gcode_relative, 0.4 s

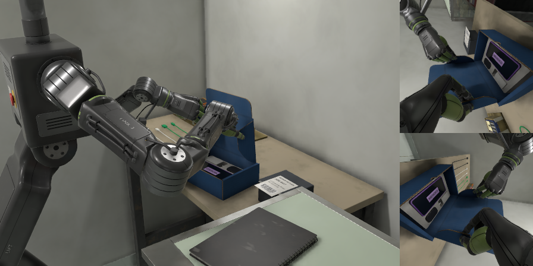R 529 -204 979, 79 5 -61, -6 100 0, 0, tips 16 37 123, 17 49 124, 7 45 63, -10 42 56, -22 42 51. L 496 -25 977, 75 27 -60, -34 94 -1, 0, tips 16 -36 124, 25 -48 125, 5 -50 120, -10 -42 56, -22 -42 51. Base. Camera -166 -1206 1495, 45 81 -38, 87 -50 -3

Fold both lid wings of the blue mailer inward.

T1 G91 G1 X-32.5 Y-10.7 Z-27.3 A0.2 B-8.2 C0.0 S0.0
T2 G91 G1 X-31.4 Y-8.7 Z-26.5 A2.5 B-7.7 C-0.3 S0.0
T2 M100 (thumb) -1.0 0.8 -0.1
T2 M100 (index) -0.4 1.9 -0.8
T2 M100 (middle) 0.2 -0.6 0.0
T2 M100 (ring) 0.5 -1.5 -0.6
